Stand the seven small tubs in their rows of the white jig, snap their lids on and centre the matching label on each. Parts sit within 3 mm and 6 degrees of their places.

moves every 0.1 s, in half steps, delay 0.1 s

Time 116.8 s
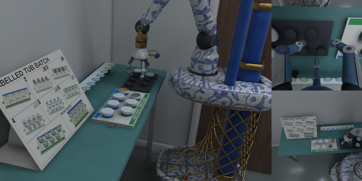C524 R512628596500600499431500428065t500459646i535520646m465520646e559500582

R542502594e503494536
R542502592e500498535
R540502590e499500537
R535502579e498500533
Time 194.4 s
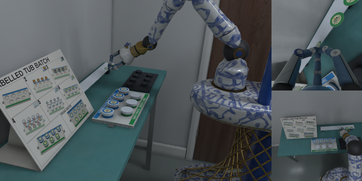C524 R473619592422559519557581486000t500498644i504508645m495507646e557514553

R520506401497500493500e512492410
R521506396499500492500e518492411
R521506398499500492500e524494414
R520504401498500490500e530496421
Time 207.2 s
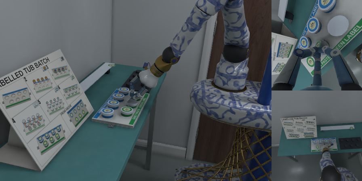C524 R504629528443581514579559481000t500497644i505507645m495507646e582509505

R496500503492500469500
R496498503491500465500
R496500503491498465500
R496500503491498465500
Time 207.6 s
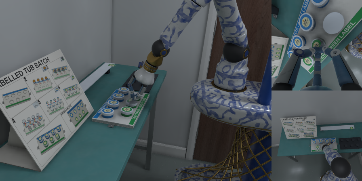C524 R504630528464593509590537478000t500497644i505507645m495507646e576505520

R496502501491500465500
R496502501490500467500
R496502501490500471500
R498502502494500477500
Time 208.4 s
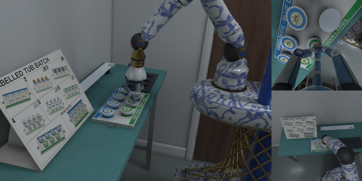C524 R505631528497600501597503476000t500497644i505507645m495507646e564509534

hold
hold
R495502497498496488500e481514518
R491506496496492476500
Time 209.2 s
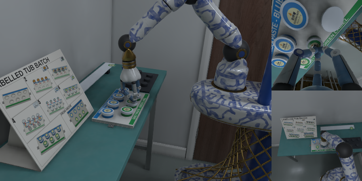C524 R504633527518598497596482480000t500497644i505507645m495507646e555517537

R496506503495500485500
hold
hold
R500506500t500519487i476482479m526482477
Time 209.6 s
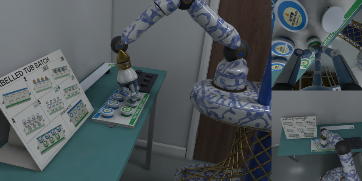C524 R503634527527596494594472481000t500497644i505507645m495507646e550522539

R500508500t500507496i491493494m510493494
R502508500t500499500i501500500m499500500
R504508499t500498500i501500500m499500500
R506508499t500498500i501500499m498500500
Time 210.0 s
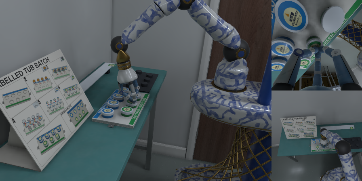C524 R503634527527596494594472481000t500497643i507509646m495508646e550523539

R508508499t500497500i501500499m497500500
R508506499t500492502i504501500m493502501
R508506499t500482503i510503501m486504501
R507504497t500479504i509502501m483505501
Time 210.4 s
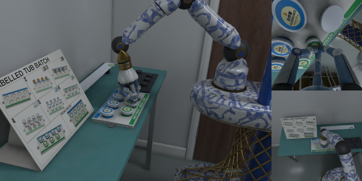C524 R504634527527596494594472481004t500494642i509510645m493508645e550522539

R507502497t500476506i510501502m481505502
R505500495t500476508i509501502m482506503
R505500495t500476508i508501501m482506503
R506502497t500478507i501500500m498501501
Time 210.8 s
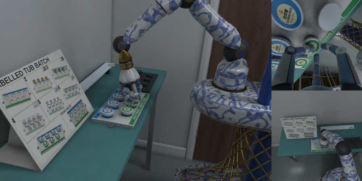C524 R506633527527596494594472481028t500483642i520511647m477512646e551521539

R506502497t500479507m505499500
R506500497t500480507m508498500
R506496497t500482507
R506490497i499500500
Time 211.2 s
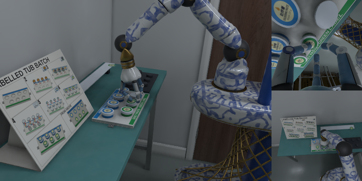C524 R507632526527596494594473481032t500474646i520511646m479512647e553519539

R504484501500500502500t500495502i498499500m502499500
R499488527501500508500t500510499i497499500m503498500e514482518
R492494554505500515500t500515497e517478537
R487498580506500523500t500510497i499500500m501499500e524476550
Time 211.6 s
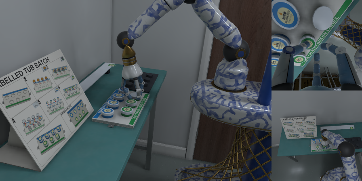C524 R507629530523597495595477480030t500473649i518510646m482510647e555516541

R484498597505500526500t500508496i493496497m507496497e528476562
R481496603505502528500t500503499i499499500m501500500e529478568
R481498605508502531500e533480569
R483498605508500533500e537484566
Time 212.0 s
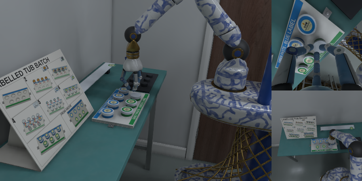C524 R502629552503600499598497479018t500481646i514508645m486508646e561511554

R481498605509500535500e537488564
R483498605509502535500e536492560
R483498603509502535500m499500500e533496557
R483498603509500535500e530500551
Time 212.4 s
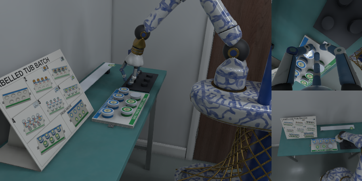C524 R498628575477597506595523479021t500481646i516509646m484509647e569509569

R481500603509500535500e522504543
R481500603509502535500e513508534
R483500605507502535500
R483500605506500533500
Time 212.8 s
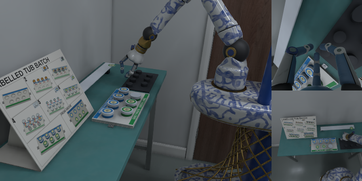C524 R493628598453588511585548480021t500481646i516509646m483509647e574510580

R482500607508502533500
R481500603508502531500
R480498599507502527500
R485500584507502525500
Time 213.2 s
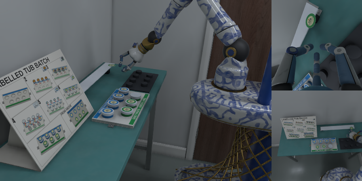C524 R488628621434574515572567483021t500481646i516509646m483509647e571515584

R489500561506502523500e493528530
R494498534e497516519
hold
R498500500500500502500
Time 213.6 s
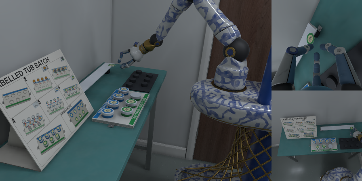C524 R486628632426565518563576484021t500481646i516509646m483509647e570520591

hold
hold
R486510503501500504500
R472518505501500508500
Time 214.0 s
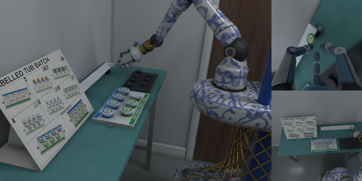C524 R486628632425564518562577485021t500481646i516509646m483509647e570520591

R467518506503500507500
R469512506503500507500t500502500i498499500m503499500
R474508505501500506500t500504500i496498500m505498500e479520496
R480504504t500504500m505497500
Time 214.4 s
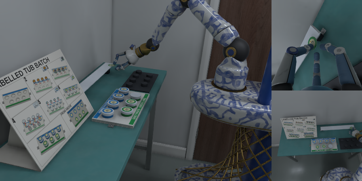C524 R479631634422559519558580486019t500482646i515509646m485509647e565526592

R488498502t500504500i496498500m505497500
R496496503t500504500i496498500m505497500
R498496500t500504500i496498500m505497500
Rt500504500i496498500m505497499
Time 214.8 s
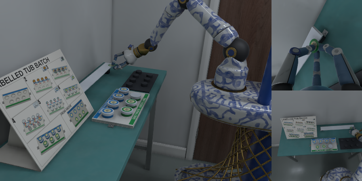C524 R476631634421559519557581486008t500487646i511506647m491506647e563528592

R498498500t500504500i496497500m505497499
R498496500t500499500i496497500
R500494502t500499500i495497500
R500492502t500512494i486492490m515492490
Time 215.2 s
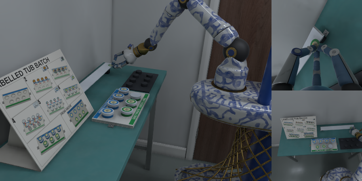C524 R476630634421559519557581486002t500489647i507504647m493504647e563527591

R500484500t500524486i474485477m528485477
R502472500t500530479i466480464m535480464
R504460499i467480465
R508448499t500526480i466478464m535477463
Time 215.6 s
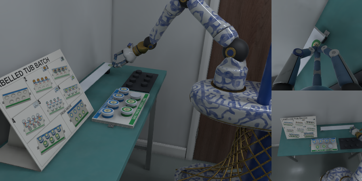C524 R475629634422560519558580486000t500495645i505506647m495506647e564526591

R514440497t500524482
R513462495m535477464
R504482499500500500500i467477465
R502494500
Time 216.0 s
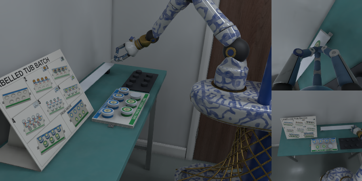C524 R478619634421559519557581486000t500496644i505506646m495506647e569520589

hold
hold
R510502457
R522504414
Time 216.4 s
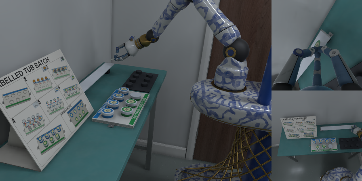C524 R478619633421559519557581486000t500496644i505506646m495506647e569519589

R525504396499500496500e484466426
R525506396499500492500e482470414
R525506396499500492500e485474409
R527506395496500491500e493476412
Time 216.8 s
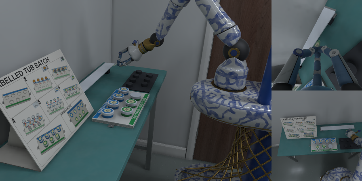C524 R484620610423561519560579486000t500496644i505506646m495506647e566512573

R527506395496500491500e500478413
R525506396498500488500e504480412
R525506396498500488500e510482415
R527506395498500488500e517486415
